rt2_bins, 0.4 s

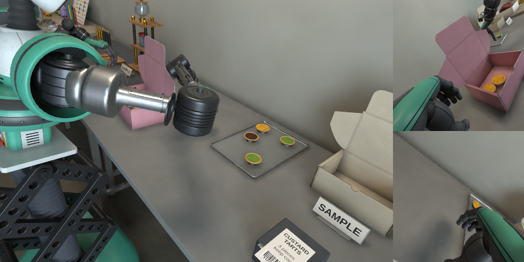R 528 -205 103, -3 -4 -100, 96 -30 -1, 71, tips 15 4 125, 21 90 125, 4 90 125, -13 90 121, -27 92 108. L 430 304 170, 12 -28 -95, -67 68 -29, 40, tips 14 -19 124, 21 -74 125, 4 -74 125, -13 -75 121, -28 -76 109. Base. Camera -153 -807 594, 62 56 -54, 70 -72 5

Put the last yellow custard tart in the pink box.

0 188 79 118 123 130 114 66 128 128 128 128 128 128 128 128 128 128 128 128 128 128 128 128 128 128 128 128 128 149 128 128 128 128 128 128 128 128 128 128 128 128 128 128 128 128 128 128
